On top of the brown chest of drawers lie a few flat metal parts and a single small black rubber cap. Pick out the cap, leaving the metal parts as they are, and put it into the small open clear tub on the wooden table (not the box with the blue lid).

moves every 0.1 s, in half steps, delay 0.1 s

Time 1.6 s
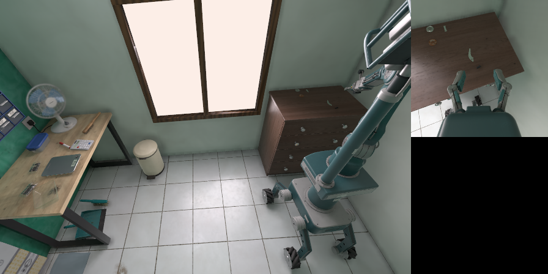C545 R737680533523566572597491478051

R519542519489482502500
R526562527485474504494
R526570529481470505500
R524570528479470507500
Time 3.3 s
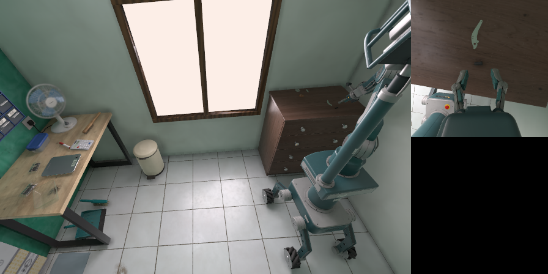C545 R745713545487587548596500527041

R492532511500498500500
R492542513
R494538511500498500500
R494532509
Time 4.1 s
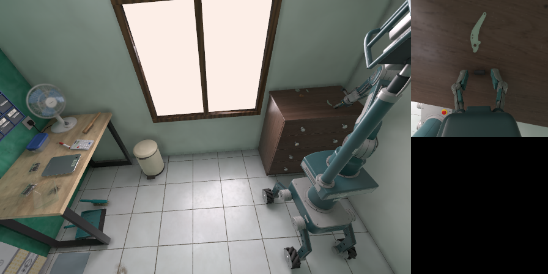C545 R743727549486587547596500528041

hold
hold
R498496498500500500477
hold
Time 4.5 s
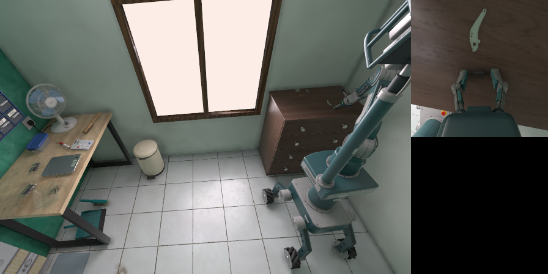C545 R743728549486587547596500528041

hold
hold
hold
hold
R500496500500500500496
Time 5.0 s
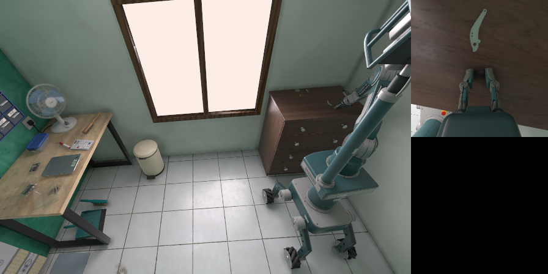C545 R743728549486587547596500528021

hold
R496478497502500500500
R494454497504502499500
R483426495504500499500
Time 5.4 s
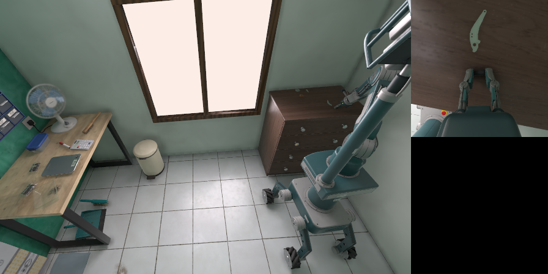C545 R743725549486587548596500528020

R466412495502498498500
R445410491502496498500
R425420490500492498500
R415438488498490500500
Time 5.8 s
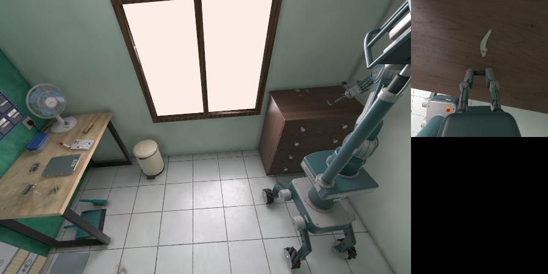C545 R734708548487586549596498530020

R407450487498488502500
R417466487495490503500
R433476489495490503500
R459488493
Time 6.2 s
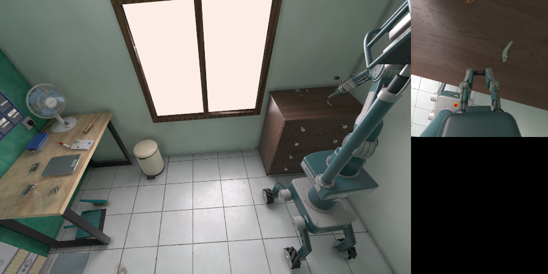C545 R716699546482587546593500537020

hold
R498498498500500500500
hold
hold
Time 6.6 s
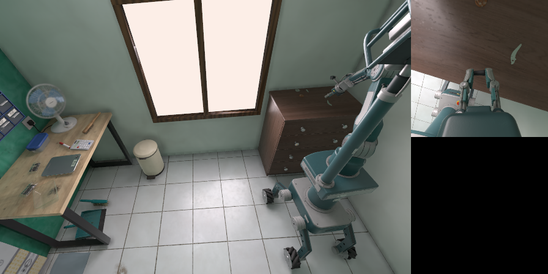C545 R712699546481587545592500539020

B500503500
B498510501
B497519503
B495529504
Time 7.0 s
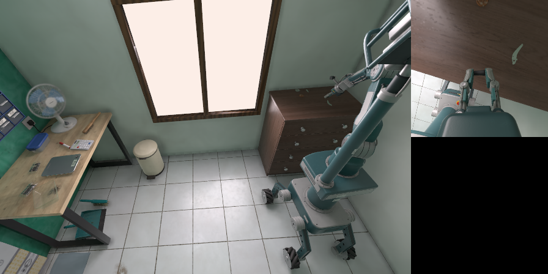C545 R709699545481587545592501539020

B494537505
R494494497 B493544506
B492550507
B491555507
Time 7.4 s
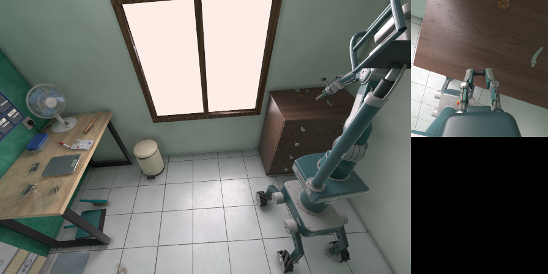C545 R688699540480587544591500541020

B490560508
B489563509
B488567509
B488569509
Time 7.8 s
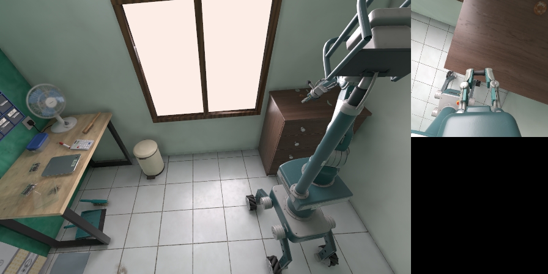C545 R659699531479587544590500543020

B488570509
B488570510
B488569510
B489566509
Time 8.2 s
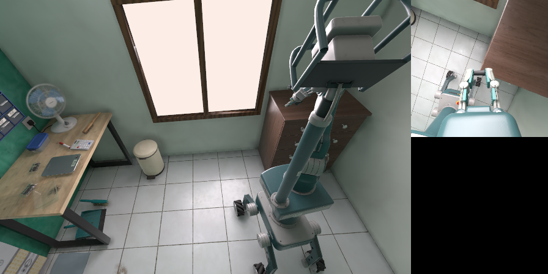C545 R626699521478587543589500545020

B490563508
B490559508
B491554508
B492547506
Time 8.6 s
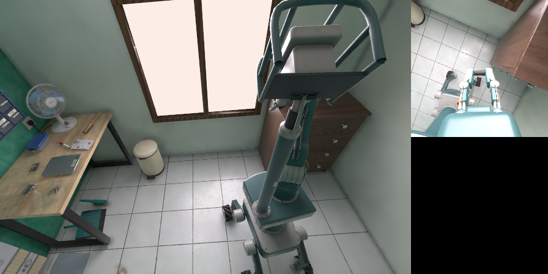C545 R598699512477587543588500548020

B494539505
B495531504
B496524504
B497516502
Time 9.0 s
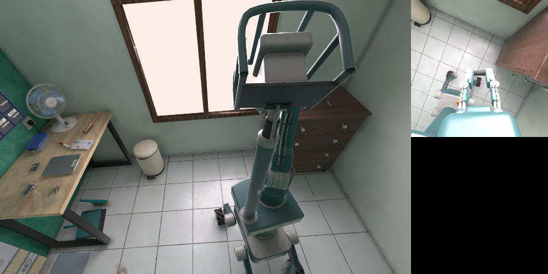C545 R584699507476587542587500549020

B498508501
B501503503
R504498499 B506503509
B512508516
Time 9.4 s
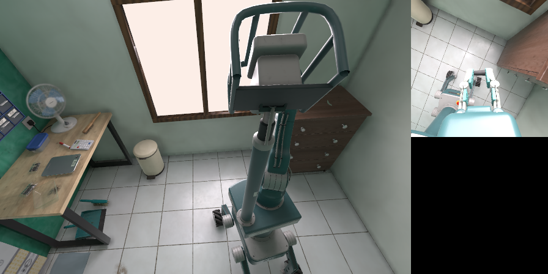C545 R579699507475587542587500550020

B516513523
B521517529
B525520537
B530523544
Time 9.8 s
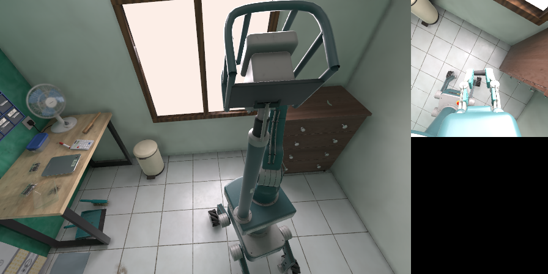C545 R558699514472587540582500557020

B533527550
B537530555
B540533561
B544535566
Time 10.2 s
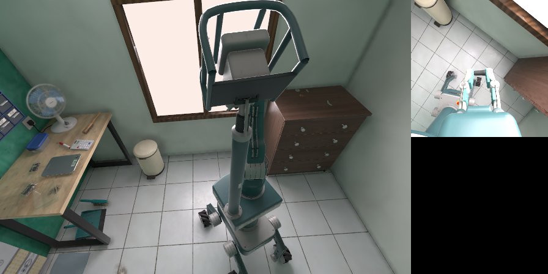C545 R518699521466587535572500570020

B546538570
B548540574
B551543579
B553545581
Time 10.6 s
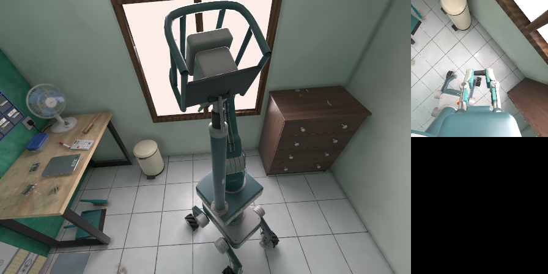C545 R470699522460587528557500582020

B554546583
B554547584
B555547585
B556548586
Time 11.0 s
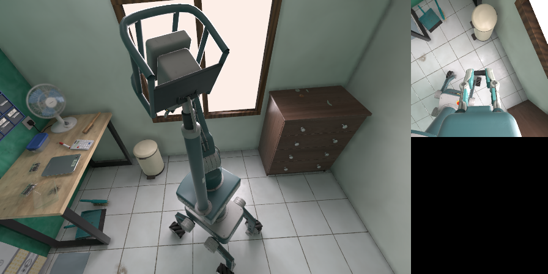C545 R402699506454587515532500595020

B555547585
B554547584
B553545582
B551543579
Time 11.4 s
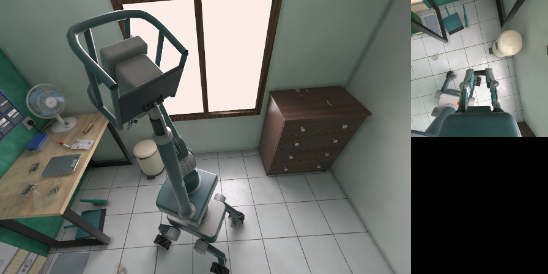C545 R345699476452587504507500600020

B550542576
B548541574
B546538571
B543536566
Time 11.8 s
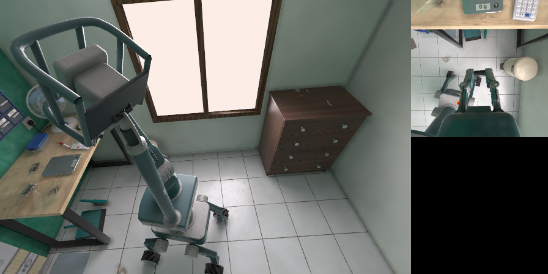C545 R304699439452587493485500599020

B540532560
B537529555
B532526549
B528523543
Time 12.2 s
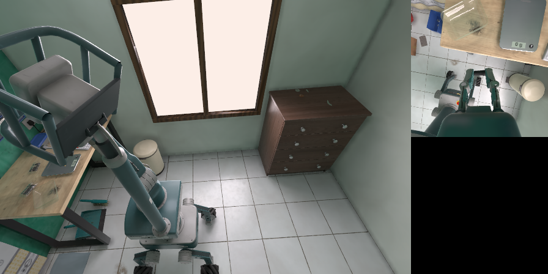C545 R279699406454587485469500595020

B524519535
B519515529
B515511523
B510507515
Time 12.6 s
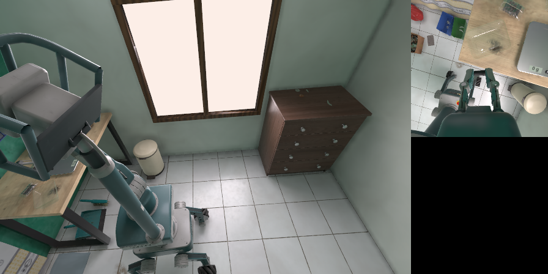C545 R268699385455587481460500592020

B505503507
hold
hold
hold
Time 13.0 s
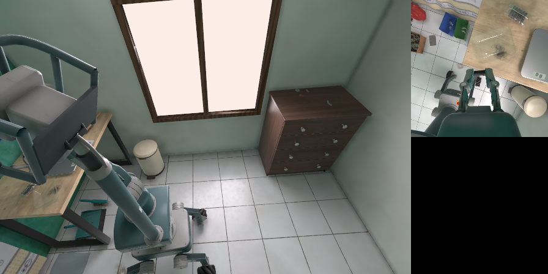C545 R266699383456587480459500591020

hold
R498498502
R479508505
R458520507502500502500
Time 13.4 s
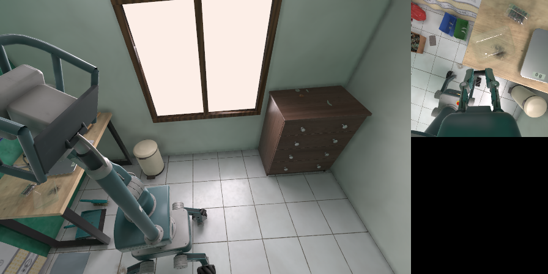C545 R264700383456587480459500591020

R440536510501498504500
R429550513
R431564511
R442570509
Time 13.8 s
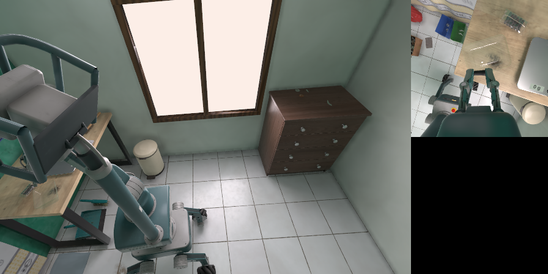C545 R250711386455587480458499591020

R458568507500500500500
R471560505500500498500
R484548501
R492538501500500498500
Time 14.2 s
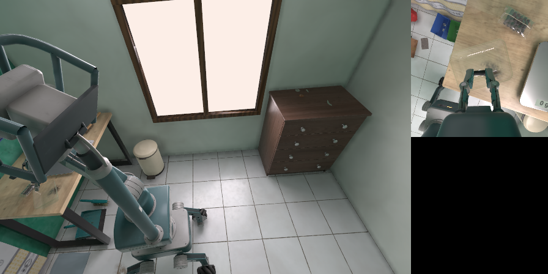C545 R243725387456588480458500591020

R496520501
hold
hold
hold
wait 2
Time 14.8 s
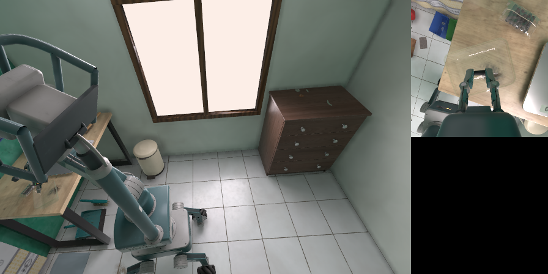C545 R242727387457588480458500591020

R504494499
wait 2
R502496500
hold
R502500500
R498518500
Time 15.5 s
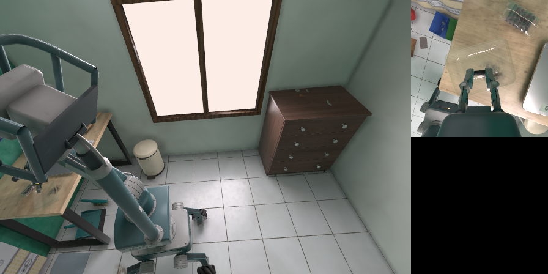C545 R242727387457588480458500591020

R492536499
R492548497
R494546497
R496542499500502500500
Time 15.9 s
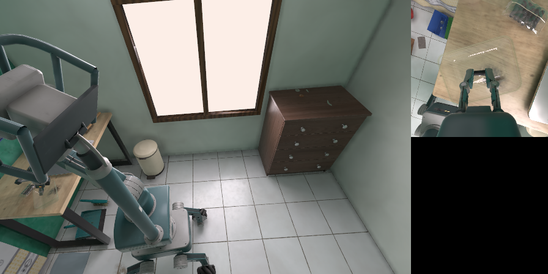C545 R240737387457588480458500591020

R496538499
R498532500
R500526500
R502520500
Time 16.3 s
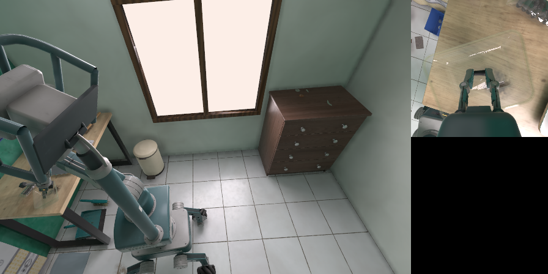C545 R239745387457588480459500591020

R502514500
R502506500
hold
hold
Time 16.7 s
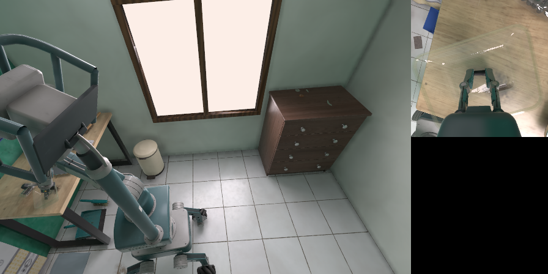C545 R239747387457588480459500591020

hold
R502496498500500500515
hold
hold
hold
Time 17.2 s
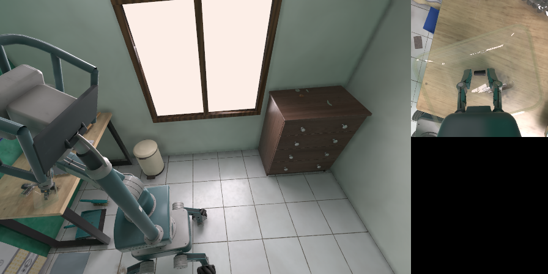C545 R240747387457588480459500591036

R502484500
R502458500
R508430503
R515406507
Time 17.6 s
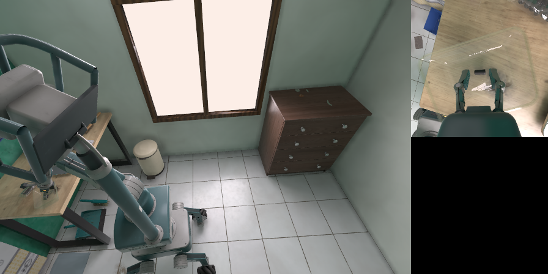C545 R240742387457588480459500591035

R525398510500500500517
R536402516
R543416519500500500534
R543436519
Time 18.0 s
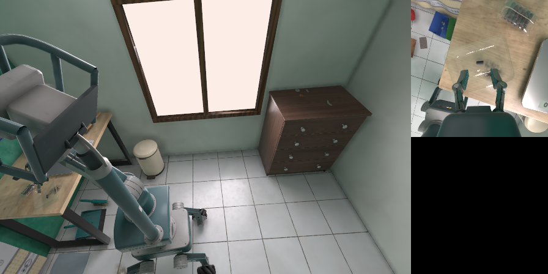C545 R246722390456588481459500591053

R534458516
R517480507
hold
hold
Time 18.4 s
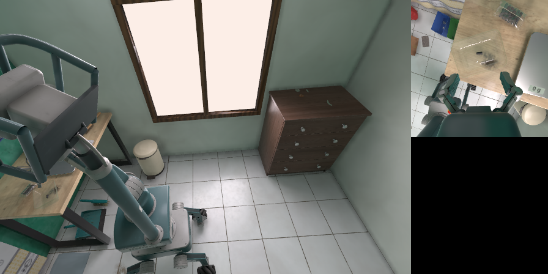C545 R251715392456588480459500591070

hold
hold
hold
hold
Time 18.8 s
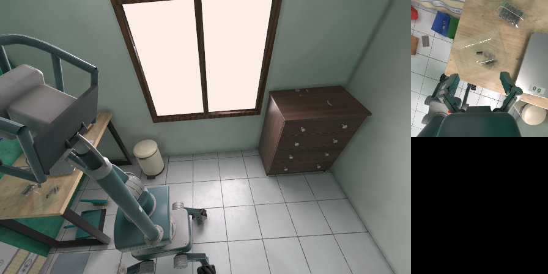C545 R251715392457588480459500591070

hold
hold
hold
hold
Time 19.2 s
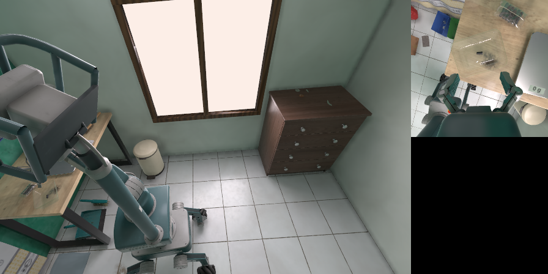C545 R251715392457588480459500591070

done
